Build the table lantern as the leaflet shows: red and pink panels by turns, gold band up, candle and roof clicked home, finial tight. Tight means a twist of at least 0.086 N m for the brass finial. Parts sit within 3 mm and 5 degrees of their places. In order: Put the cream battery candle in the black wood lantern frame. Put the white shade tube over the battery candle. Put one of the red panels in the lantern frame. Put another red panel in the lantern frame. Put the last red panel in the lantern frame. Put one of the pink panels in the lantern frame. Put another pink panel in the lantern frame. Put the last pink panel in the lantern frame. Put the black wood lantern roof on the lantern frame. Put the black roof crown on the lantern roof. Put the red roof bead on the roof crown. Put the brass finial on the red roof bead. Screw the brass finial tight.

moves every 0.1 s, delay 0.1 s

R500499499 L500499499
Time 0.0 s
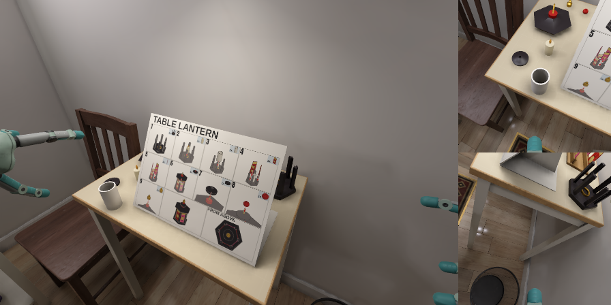C533 R586578297433553552560498580142t500418647i571541647m429541647e638594217 L403558341504556583587458525142t500582647i571459647m429459647e360541237 E514533

R500497499 L500497499
R500494499e500495500 L500494499e500495501
R500488499e500489500 L500488499e500489501
R500482499e500483500 L500481499e500482501
R500475499e500477501 L500475499e500478501
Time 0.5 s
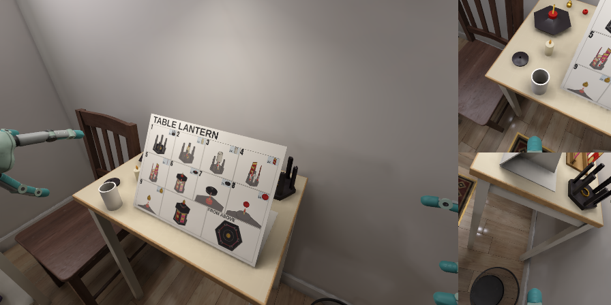C533 R586577297433553552560498580142t500418647i571541647m429541647e638594217 L403558341504556583587458525142t500582647i571459647m429459647e359541237 E514533

R500470499e501472502 L500470499e500474502
R500467499e501469502 L500467499e500472502
R500468499e501469501 L500467499e500471502
R500470499e500471500 L500469499e500472501
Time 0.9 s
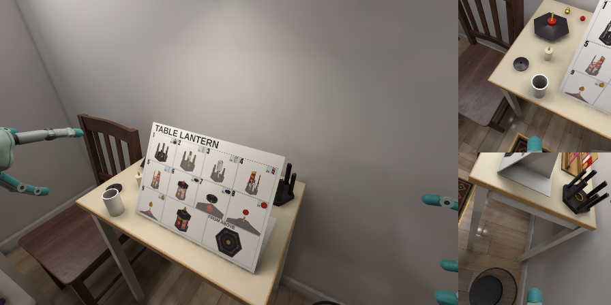C533 R586576297433553552560497580142t500418647i571541647m429541647e638593217 L403557341504556583587458525142t500582647i571459647m429459647e360541238 E514533

R500469499e500471501 L500469499e500472501
R500469499e500471501 L500469499e500471501
R500470499e500472500 L500471499e500471500
R500471499e500472500 L500471498e500472500
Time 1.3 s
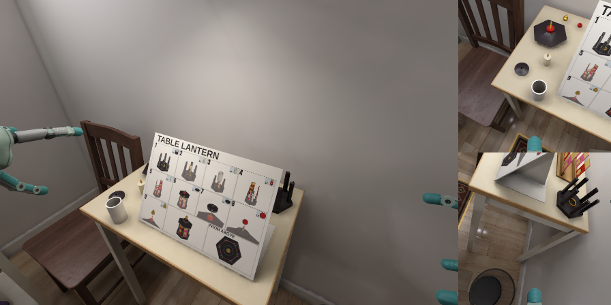C533 R586576297433553552560498580142t500418647i571541647m429541647e638593218 L403556341504556583587458525142t500582647i571459647m429459647e359541238 E514533

R500473498e500473499 L500472498e500472500
R500473498e500474500 L500472498e500473500
R500474498e500475500 L500473499e500474501
R500474499e500475501 L500474499e500476501
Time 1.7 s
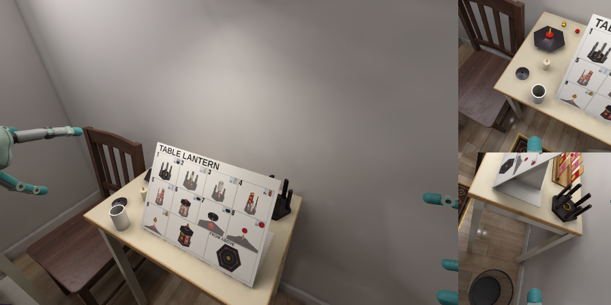C533 R586576297433553552560498580142t500418647i571541647m429541647e639593217 L403556341504556583587458525142t500582647i571459647m429459647e360540238 E514533

R500474499e500475501 L499475499e500476501
R500474499e500475500 L500475499e500476501
R500473499e500474500 L500474499e500475501
R499473499e500474500 L500473499e500474501
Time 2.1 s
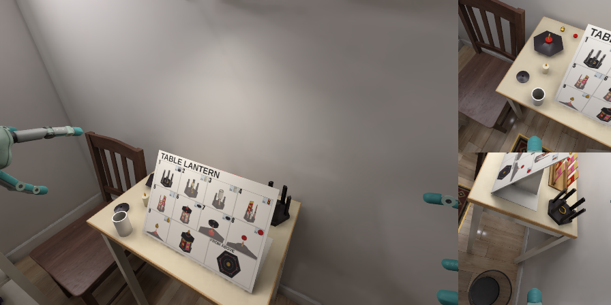C533 R586576297433553552560498580142t500418647i571541647m429541647e639593217 L403556341504556583587458525142t500582647i571459647m429459647e360540238 E514533

R499473499e499474500 L500472499e500474501
R500472499e499473500 L500471499e500472501
R500471499e499472500 L500471499e500471501
R500470499e500471500 L500470499e500470501
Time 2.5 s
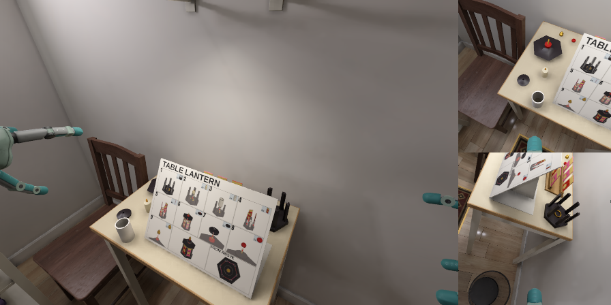C533 R586576297433553552560498580142t500418647i571541647m429541647e638593217 L403556341504556583587458525142t500582647i571459647m429459647e359541238 E514533

R500472498e499473500 L500472498e500472500
R500476498e498476498 L499476498e500473499
R500482498e498481498 L500482498e500478499
Re498488498 L500489499
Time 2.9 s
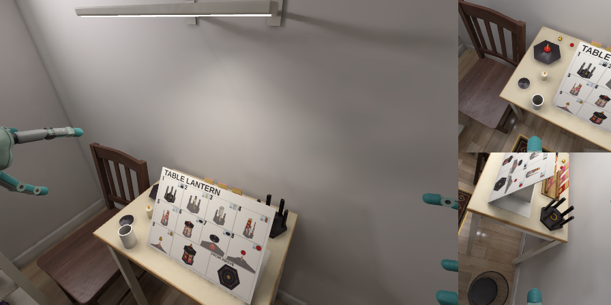C533 R586576297433553552560498580142t500418647i571541647m429541647e638593217 L403557341504556583587458525142t500582647i571459647m429459647e360541238 E514533

hold
hold
R500498499
hold
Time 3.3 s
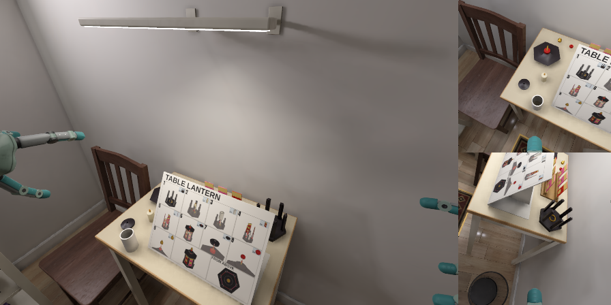C533 R586578297433553552560498580142t500418647i571541647m429541647e638595216 L403559341504556583587458525142t500582647i571459647m429459647e360541237 E514533

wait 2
B500500499
B500501493
R500498499 B499502483
B498504472
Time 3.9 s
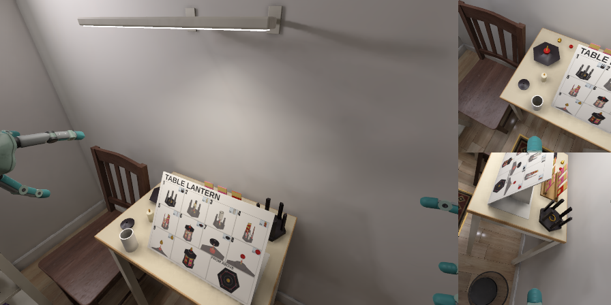C533 R586578297433553552560498580142t500418647i571541647m429541647e638594217 L403559341504556583587458525142t500582647i571459647m429459647e359541237 E514533

L499498498 B498506461
B498508451
B498509441
B497510433
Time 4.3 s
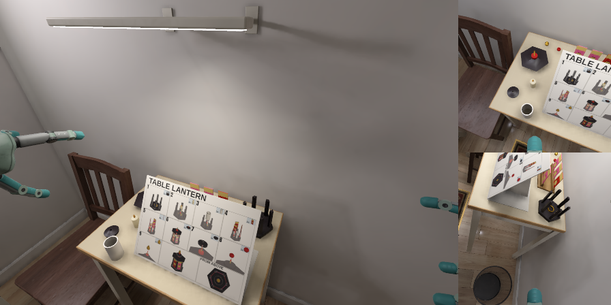C533 R586578297433553552560498580142t500418647i571541647m429541647e638594217 L403558341504556583587458525142t500582647i571459647m429459647e359541237 E514533

B497511426
B496511420
B496512416
B496512413
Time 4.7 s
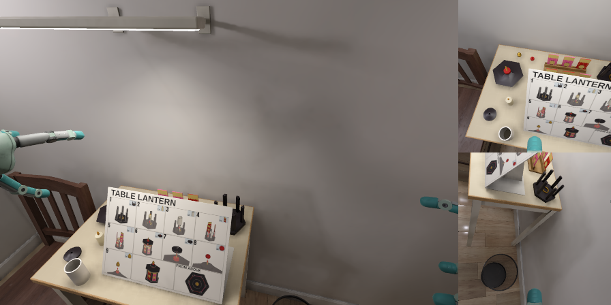C533 R586578297433553552560498580142t500418647i571541647m429541647e638594217 L403559341504556583587458525142t500582647i571459647m429459647e360541237 E514533

B497513412
B497513413
B496513415
B496512418
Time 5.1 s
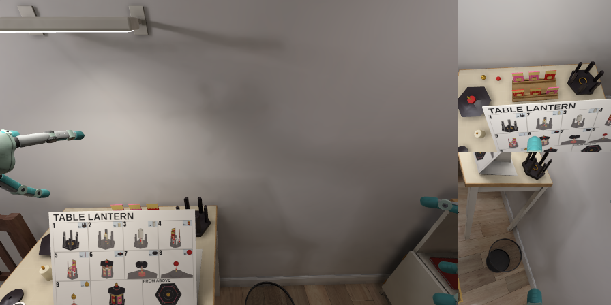C533 R586578297433553552560498580142t500418647i571541647m429541647e638594217 L403558341504556583587458525142t500582647i571459647m429459647e359541237 E514533

B497511423
B497510430
B497509438
B497508446
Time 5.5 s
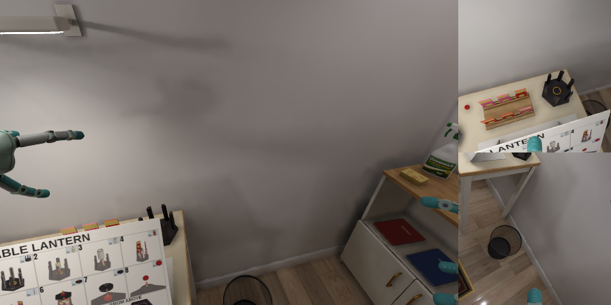C533 R586578297433553552560498580142t500418647i571541647m429541647e638594217 L403559341504556583587458525142t500582647i571459647m429459647e360541237 E514533

B498507456
B499505466
B499503477
hold
